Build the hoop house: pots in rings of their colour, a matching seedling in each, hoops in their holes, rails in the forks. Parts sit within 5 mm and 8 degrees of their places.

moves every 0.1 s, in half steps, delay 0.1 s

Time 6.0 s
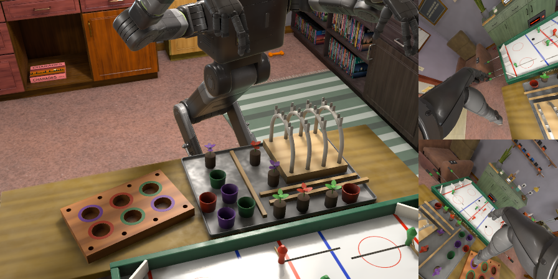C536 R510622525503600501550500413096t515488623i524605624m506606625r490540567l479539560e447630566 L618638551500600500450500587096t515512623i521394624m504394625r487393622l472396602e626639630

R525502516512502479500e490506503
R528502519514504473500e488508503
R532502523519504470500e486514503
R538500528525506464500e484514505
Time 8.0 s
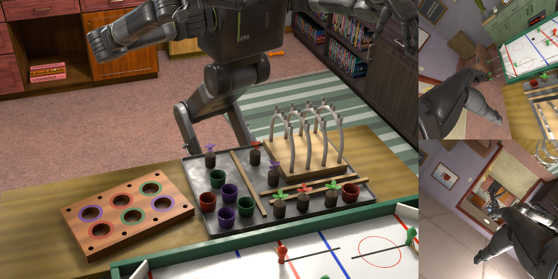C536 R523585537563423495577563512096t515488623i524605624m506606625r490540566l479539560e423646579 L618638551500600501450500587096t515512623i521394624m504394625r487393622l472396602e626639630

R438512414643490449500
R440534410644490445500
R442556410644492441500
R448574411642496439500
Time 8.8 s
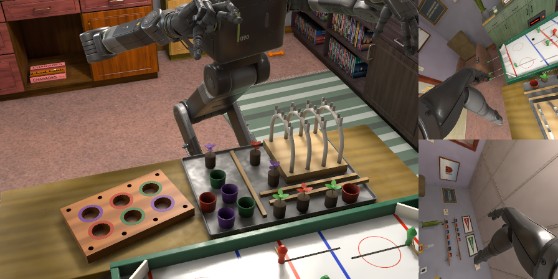C536 R501611499528515405570429509096t515488623i524605624m506606625r490540566l479539560e415651588 L618638551500600500450500587096t515512623i521394624m504394625r487393622l472396602e626639630

R493590467581524473500
R496590478574524479500
R497588488568526486500
R498588496563526490500
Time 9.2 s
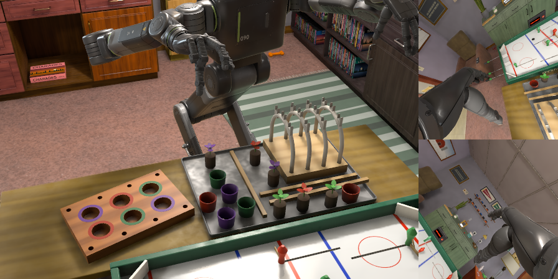C536 R499633492522561424552427456096t515488623i524605624m506606625r490540566l479539560e418651585 L618638551500600500450500587096t515512623i521394624m504394625r487393622l472396602e626639630

R497586506559526493500
R497584514556524497500
R494578522552524501500
R493572528548524502500
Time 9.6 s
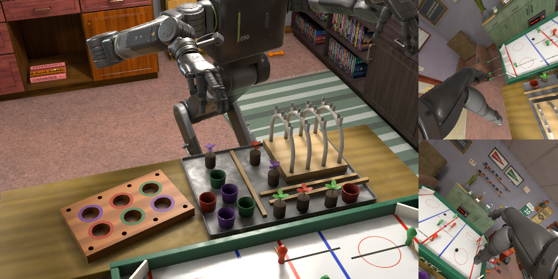C536 R498652494514587452538451422096t515488623i524605624m506606625r490540566l479539560e422651580 L618638551500600500450500587096t515512623i521394624m504394625r487393622l472396602e626639630

R491566529544522502500
R491558531538520503500
R491550531534518505500
R493542532530516507500
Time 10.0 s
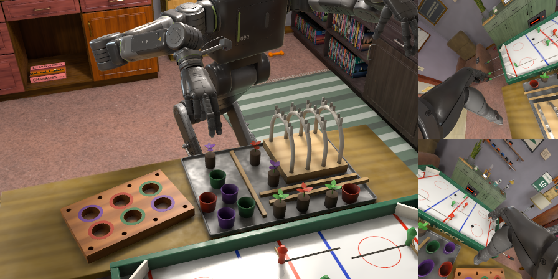C536 R496666501507597478525477406096t515488623i524605624m506606625r490540566l479539560e424652577 L618638551500600500450500587096t515512623i521394624m504394625r487393622l472396602e626639630

R493534528526514506500
R494526526522512506500
R494520522518510506500
R496512518512506503500
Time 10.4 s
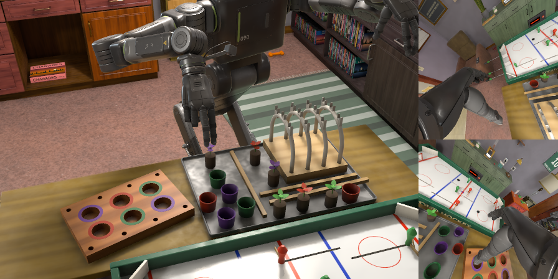C536 R494674507502600495516495401096t515488623i524605624m506606625r490540566l479539560e426652576 L618638551500600500450500587096t515512623i521394624m504394625r487393622l472396602e626639630

R499506512508504503500
R499502508
hold
hold
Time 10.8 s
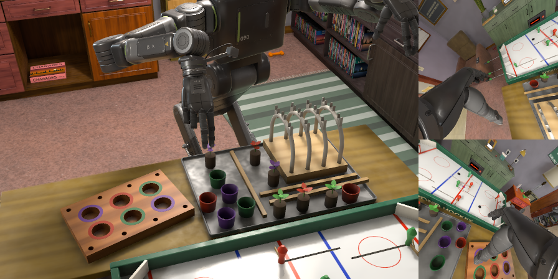C536 R493676509500600500514500401096t515488623i524605624m506606625r490540566l479539560e427652575 L618638551500600500450500587096t515512623i521394624m504394625r487393622l472396602e626639630

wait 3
R502494504
hold
R502494504
hold
R502496504
hold
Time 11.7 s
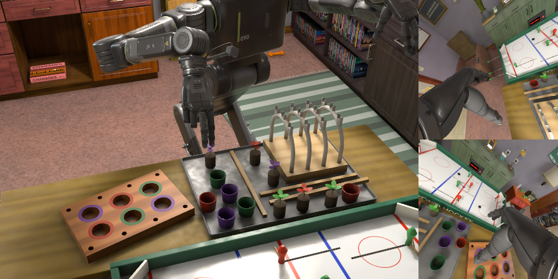C536 R493675509500600500514500401096t515488623i524605624m506606625r490540566l479539560e427652575 L618638551500600500450500587096t515512623i521394624m504394625r487393622l472396602e626639630

R502504504t500505501i500492501m500495500
R502518504t500510501i500486501m500489500
R502540504t500511501i500486501m500488500e491502507
R502564504t500513500i500489500m500488500
R500582502t500512500i500496500m500488500
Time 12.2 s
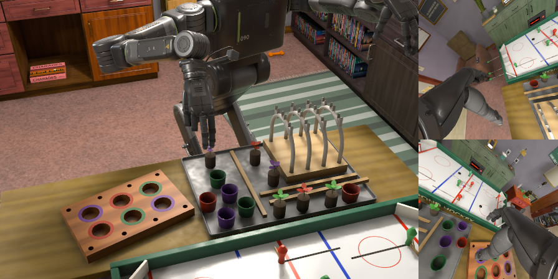C536 R494680509500600500514500401083t515497624i524593626m506597625r490540566l479539560e426652576 L618638551500600500450500587096t515512623i521394624m504394625r487393622l472396602e626639630

R500596502t500506500i500496500m500490500
R500598502t500506500i500496500m500495500
R500602504t500504500i500498500m501500500
R500596504t500514499i499495500m500496499r500501498l500501498
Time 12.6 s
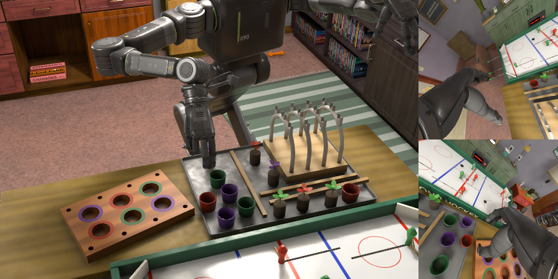C536 R494699509500600500514500401064t515507624i524586626m506585625r490540566l479539560e424656578 L618638551500600500450500587096t515512623i521394624m504394625r487393622l472396602e626639630

R502592504t500502500i500499500m500499500r500501500l500500499
R502576502t500498500i500499500
R500556502r500500501l500500501
R500534502t500497500
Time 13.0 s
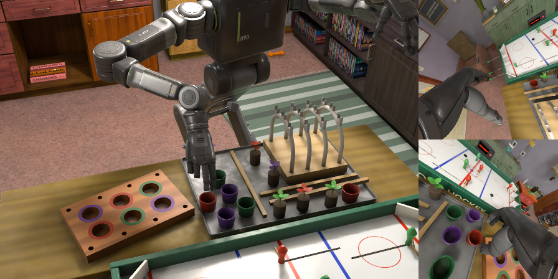C536 R494718509500600500514500401056t515513624i524583626m506584625r490541566l479539559e424660578 L618638551500600500450500587096t515512623i521394624m504394625r487393622l472396602e626639630

R502514502
hold
hold
hold
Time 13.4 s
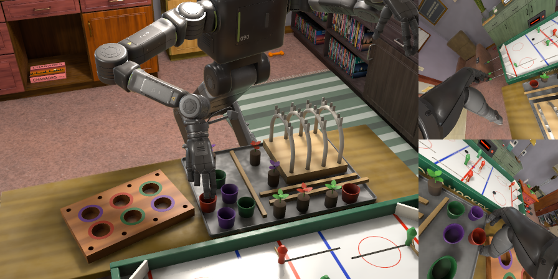C536 R494723509500600500514500401059t515510624i524584626m506584625r490540566l479539560e425661578 L618638551500600500450500587096t515512623i521394624m504394625r487393622l472396602e626639630

R500508502
R500522502t500502500
R502536504t500501500i500499500m500499500
R502542504t500503500i500498500m500497500e509504493
R500538502t500505500i500495500m500495500e507502495
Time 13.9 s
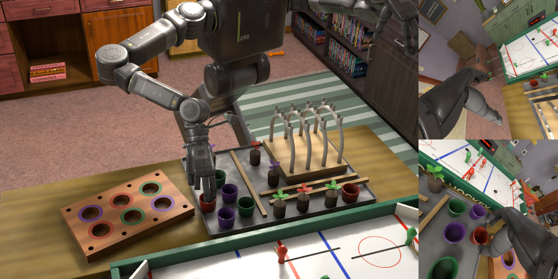C536 R494727509500600500514500401058t515511624i524584626m506584625r490540566l479539560e425663577 L618638551500600500450500587096t515512623i521394624m504394625r487393622l472396602e626639630

R500526502t500505500m500495500e506508497
R500514504t500505500i500495500m500495500e504508498
Rt500504500i500495500m500495500
Rt500504500i500495500m500495500
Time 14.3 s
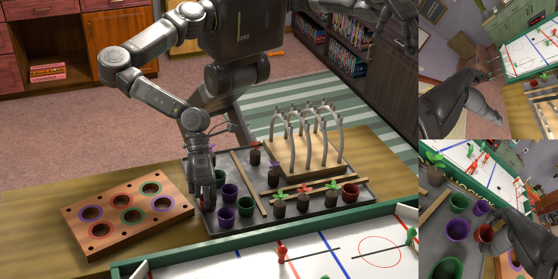C536 R493734509500600500514500401048t515516624i524579626m506578625r490540566l479539560e427664576 L618638551500600500450500587096t515512623i521394624m504394625r487393622l472396602e626639630

Rt500499500i500494500m501500500
Rt500503500i500499500m500499500
Rt500508499i500498499m500497499r500500498l500500498
Rt501514498i499496499m500494498r500500497
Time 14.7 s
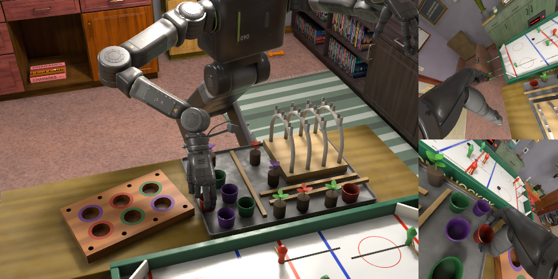C536 R493734509500600500514500401046t515515624i524575626m506576626r490540566l479539560e427664576 L618638551500600500450500587096t515512623i521394624m504394625r487393622l472396602e627639630

Rt501512498l501500497
Rt501512498i499494499m500493498r500500497
R500488502r500500497l501501497
R500472502
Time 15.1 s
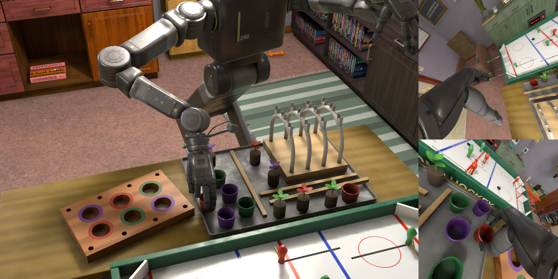C536 R493734509500600500514500401043t515517624i524576625m506576625r491540563l479539557e427664576 L618638551500600500450500587096t515512623i521394624m504394625r487393622l472396602e627639630

R484456495500502500500m500494499r499500497l500500498
R457448486500504502500r499500497l500500498
R430452476500508500500
R410466470500510500500r500501497l500501498
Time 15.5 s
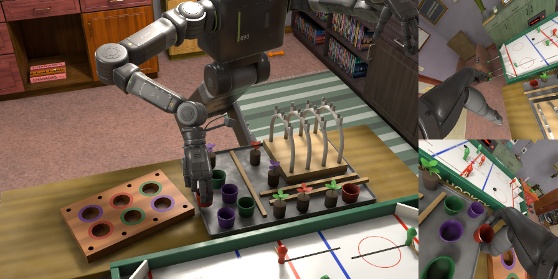C536 R490727508500600500513500401043t515517624i524575625m506576625r490540560l479540554e424661578 L618638551500600500450500587096t515512623i521394624m504394625r487393622l472396602e627639630

R401480465500510500500
R399486465500510500500
R399488463500512500500r500501499l500501499
R399490465498512500500
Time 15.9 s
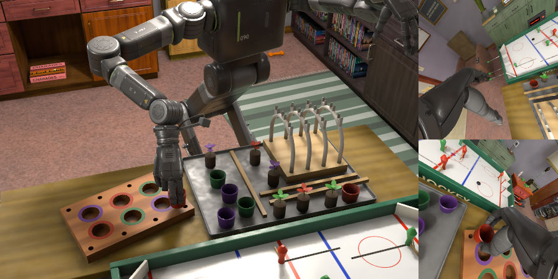C536 R470722500500600500506500400043t515517624i524575625m506576625r490541557l478541552e418658584 L618638551500600500450500587096t515512623i521394624m504394625r487393622l472396602e627639630

R399490465498512502500
R397488465498510502500t500512498r500501499l500500499
R399488463500510500500
R397488465500512500500
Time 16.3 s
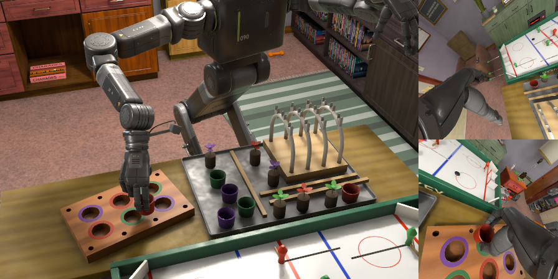C536 R449721493500600500498500400043t515517624i524575625m506576625r490542556l478542551e416657587 L618638551500600500450500587096t515512623i521394624m504394625r487393622l472396602e627639630

R403494465500510500500
R407504467498510502500
R428516475498508502500
R453524486
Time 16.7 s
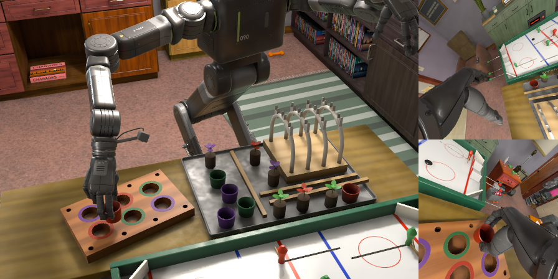C536 R429720485500600500490500400043t515517624i524575625m506576625r490542556l478542551e417658585 L618638551500600500450500587096t515512623i521394624m504394625r487393622l472396602e627639630

R478520494500502500500
R492510499
hold
hold
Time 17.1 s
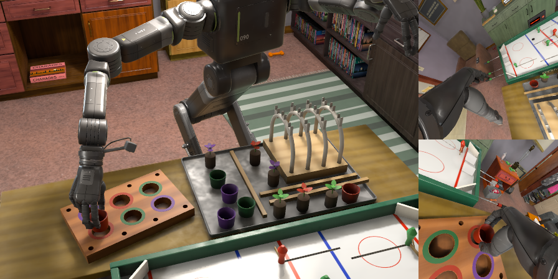C536 R422725482500600500488500401043t515517624i524575625m506576625r490542556l478542551e419660583 L618638551500600500450500587096t515512623i521394624m504394625r487393622l472396602e627639630

R504504502
R504514502
R504522502e507500493
R502524502
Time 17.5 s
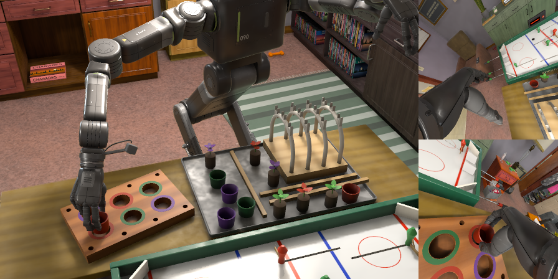C536 R422727482500600500488500401043t515517624i524575625m506576625r490542556l478542551e419660583 L618638551500600500450500587096t515512623i521394624m504394625r487393622l472396602e627639630

R500520502
R500520504
R500512504
hold
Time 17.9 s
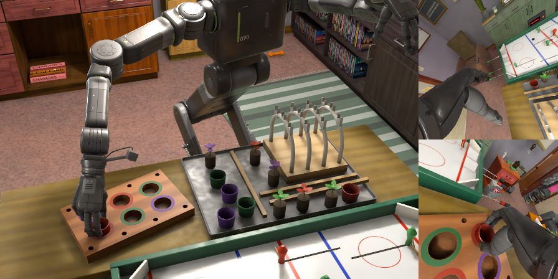C536 R422732482500600500488500401043t515517624i524575625m506576625r490542556l478542551e421661582 L618638551500600500450500587096t515512623i521394624m504394625r487393622l472396602e627639630

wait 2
R502498502t500506500i500497500m500497500
Rt499500500i500499500m500499500
Rt500499500i500501500m500501500
R502496504t500499500i500502500m500502500
